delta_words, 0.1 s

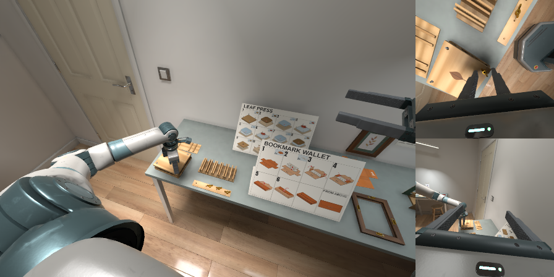R 375 258 393, -78 10 62, 62 0 78, 128. L -172 756 549, 0 100 0, 30 0 -95, 40. Base. Camera 832, 0 70 72, 100 0 0

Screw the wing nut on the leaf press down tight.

R right 0 tipaway 0 L right 0 tipaway 0 close 36 B500500500
